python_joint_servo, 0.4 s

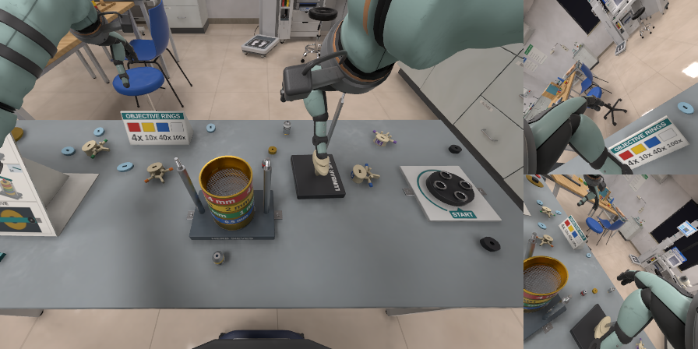R joints 131 65 -79 123 114 -91 103, 468 -59 280, 0 1 -100, 97 26 0, 81, tips 13 -29 91, 18 107 93, 4 107 93. L joints 91 54 -37 62 85 -103 66, 727 322 233, -1 -2 -100, -97 -25 2, 81, tips 13 29 92, 18 -107 92, 3 -108 94. Torso joints 137. Base. Head 0 36. Camera 223 1 475, 62 0 -79, 0 -100 0
right.servo_j([2.284, 1.136, -1.384, 2.153, 1.989, -1.593, 1.805])
right.gripper.move(0.081)
right.move_thumb(0.013, -0.029, 0.091)
right.move_index(0.018, 0.107, 0.093)
right.move_middle(0.004, 0.107, 0.093)
left.servo_j([1.592, 0.951, -0.643, 1.082, 1.479, -1.804, 1.146])
left.gripper.move(0.081)
left.move_thumb(0.013, 0.029, 0.092)
left.move_index(0.018, -0.107, 0.092)
left.move_middle(0.003, -0.108, 0.094)
torso.move(0.137)
base.move(0.000, 0.000, 0.000)
head.move(0.000, 0.628)

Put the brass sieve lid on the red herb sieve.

right.servo_j([2.285, 1.136, -1.383, 2.153, 1.990, -1.593, 1.805])
right.move_index(0.018, 0.107, 0.092)
left.servo_j([1.685, 0.877, -0.650, 0.809, 1.385, -1.691, 0.950])
left.move_thumb(0.012, 0.029, 0.092)
